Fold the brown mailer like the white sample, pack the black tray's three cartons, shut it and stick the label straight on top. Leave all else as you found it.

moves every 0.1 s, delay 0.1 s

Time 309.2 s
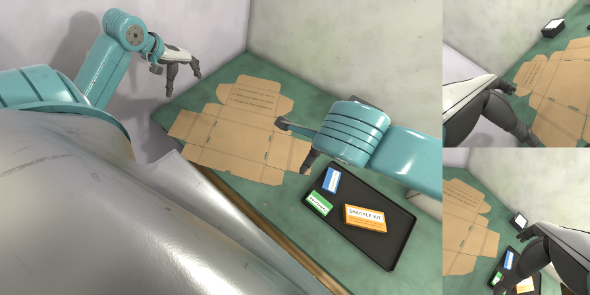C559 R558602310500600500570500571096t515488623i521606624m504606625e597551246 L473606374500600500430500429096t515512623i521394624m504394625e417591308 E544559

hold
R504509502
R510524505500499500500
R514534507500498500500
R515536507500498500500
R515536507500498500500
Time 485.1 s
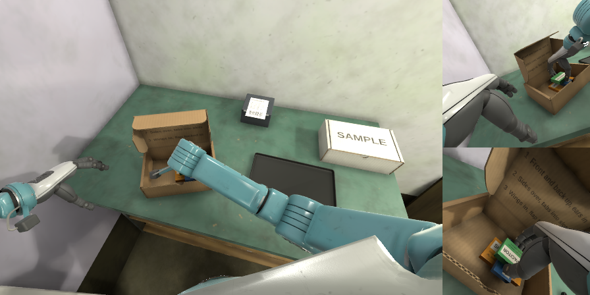C553 R475641342500600501486500599041t514518625i521575625m504575625e543603283 L419620314538591518493522403090t515506624i521400626m504401626e400600212 E485552

Rt500499500i500502500m500502500
Rt500499500i500503500m500503500
Rt500498500i500503500m500503500
Rt501495500i500505500m500505500
hold
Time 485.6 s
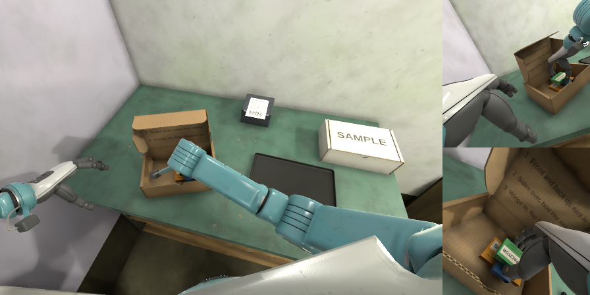C553 R475641342500600501486500599049t514515625i521579625m504579625e543603283 L419620314538591518493522403090t515506624i521400626m504401626e400600212 E485552

hold
hold
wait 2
R500496500e503499504
R500489499501500500500
R501479496504500501500
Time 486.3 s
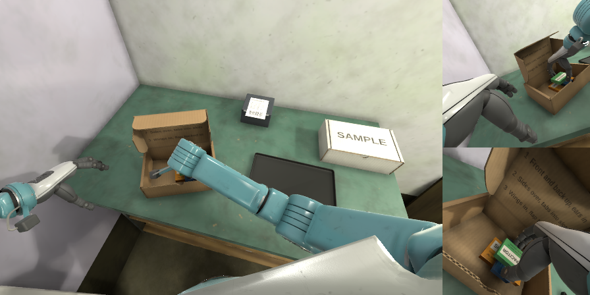C553 R475640342500600501486499599054t515512625i521581625m504582625e544603284 L419620314538591518493522403090t515506624i521400626m504401626e400600212 E485552

R502468491508499503500
R506469485507499508500 L501498502500499500500
R513479479502499514500e530511486 L503494505500497501500
R521488474498499518500e543512483 L507486513500495502500
R528493471496498519500e550511477 L512476525500494502500
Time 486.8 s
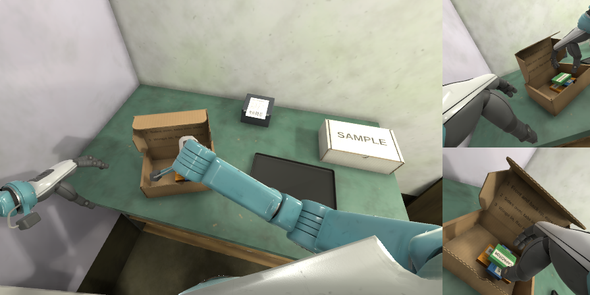C553 R479627335485598509486489598054t515512625i521581625m504582625e556607279 L420619315537591519496522403090t515506624i521400626m504401626e401601215 E485552

R531496473496498518500e553508472 L516469534501493503500
R533498479496498517500 L518468538501493503500
R533504488497499513500 L519472540500493503500
R533512498 L520479543500493503500
R525516503 L522485543500493504500
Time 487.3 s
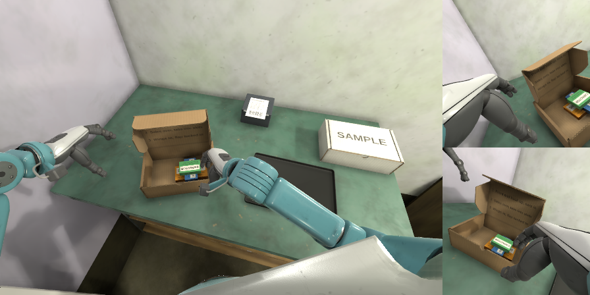C553 R494626324458591502486491599054t515512625i521581625m504582625e582608266 L428604334530592523507522403090t515506624i521400626m504401626e406601240 E485552

R512516503 L524490542500494504500
R503514501500500500500 L531496533500496503500
R500512500 L540503519500498502500
R501510499 L542509508e521503509
L536513503e510502503
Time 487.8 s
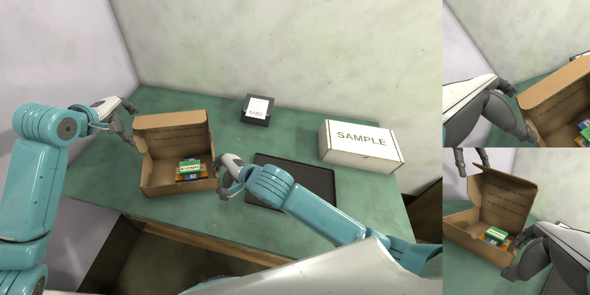C553 R499632325457590504486490599054t515512625i521581625m505581624e586607263 L445602351523594525513522403090t515506625i521400626m504401626e419599256 E485552

R499508499 L523511502e504502501
Rm499501502 L510506501e502502500
hold
hold
hold
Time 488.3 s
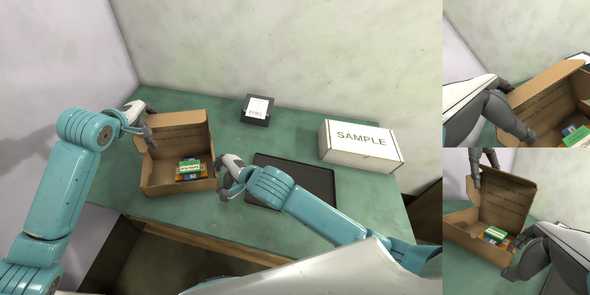C552 R499633326457590504487489598054t515512625i521581625m505581624e586607263 L453605351523594525513523403090t515506625i521400626m504401626e420600256 E485552

Rm499502503
Rm498502503 L499501499
Rm498503503 L500501492
L501501485501499500500
L502501481
Rm499504502 L503502480501500500500
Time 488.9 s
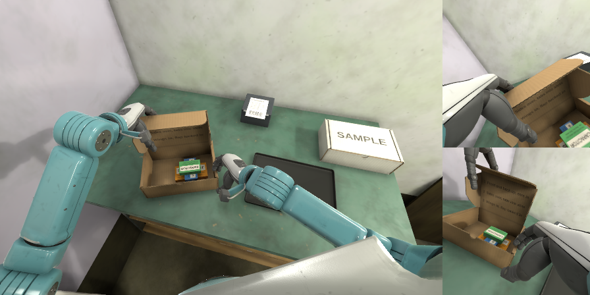C552 R499632326457590505487489598054t515512625i521581625m504581625e586607263 L454605347523594526514524404091t515506625i521400626m504401626e419602252 E485552

L503503480501500500500i500501500
L503505481501500500500
Rm499505502 L503507481501500500500
L503509482i500502500
R500505499 L503511482
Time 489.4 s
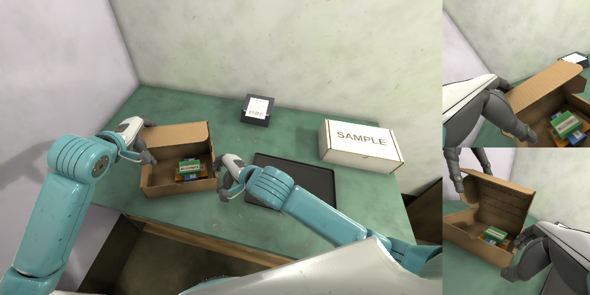C552 R499632325457590505487489598054t515512625i521581625m504581625e586607263 L455607336523593529514526404091t515506625i521400625m504400626e419606242 E485552

R502501500497499499500 L502512483499500500500
R509494502m499504502 L502512484498500500500i500502501
R519486504 L502513484497500500500m500502500
R534483506m501498499 L502515485497500500500
R544486506m501497498e544475502 L502515487496500499500m500503500
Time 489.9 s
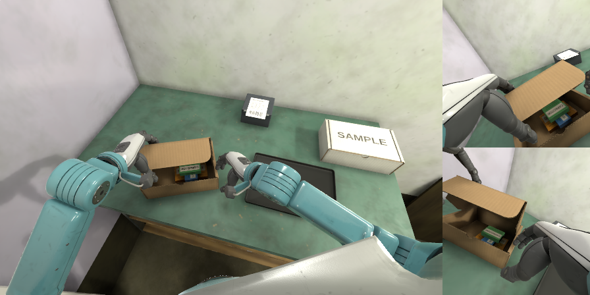C553 R505628326457590502486491599057t515512625i521581625m503586627e594604264 L457613327523594527514524404091t515506625i521401626m504399625e419608232 E485552

R531492504m501497498 L502510492
R512498502
hold
Li500499500
Lt500498500i500501500
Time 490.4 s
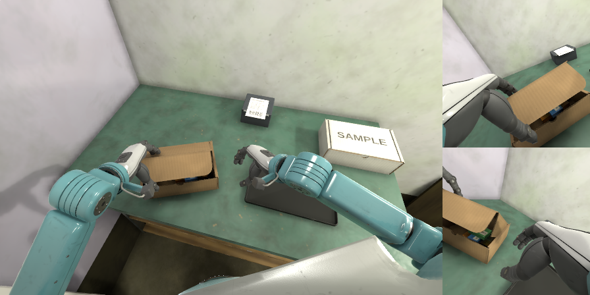C553 R516626327457590502486491599055t515512625i521581625m504582625e602599265 L457616324523594524514521403090t515506625i521402626m504400625e419609231 E485552

L500502500500500500500t500492500i500507500m500501501
L499502500501500500500t500489500i500510500
L499503500t500489500i500498500m500501500
L500502501501500501500t500490500m500499500
L500502501502499501500t500490500
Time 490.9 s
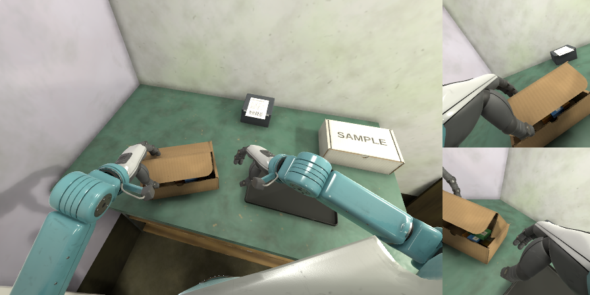C553 R516626327457590502486491599055t515512625i521581625m504582625e602599265 L457617324523594525514522404077t515494625i521404626m504401625e418609230 E485552

L500503501502499500500t500490500
L499503501503500500500t500497500i500504501m500504500
L499503501504500501500t500499500m500504500
L500504501504500501500t500499499i500505500m500505500
L500504501504500501500t500497500
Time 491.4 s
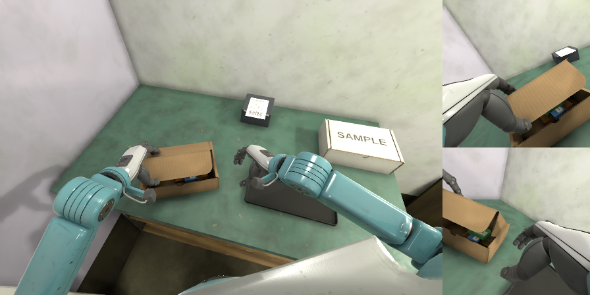C553 R516626327457590502486491599055t515512625i521581625m504582625e602599265 L457618325522593531514528405070t515487625i521403626m505401625e419609227 E485552

L499504502505500501500
L499504502505500500500t500496500i500503500m500503500
L500503501505500500500t500496499i500503500
L500503501505500501500i500503500m500503500
L500504502506500501500t500496499i500504500m500504500
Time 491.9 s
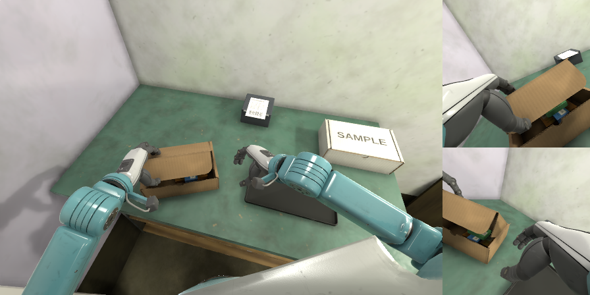C553 R516626327457590502486491599055t515512625i521581625m504582625e602599265 L457619326521590539514537408064t516484624i521406626m505404625e419610222 E485552

L500503502506500501500
L499503501506499501500t500496500i500504500m500503500
L499503501505499501500m500503500
L500503501505500500500t500496500i499504500
L500503502505500500500m499503500
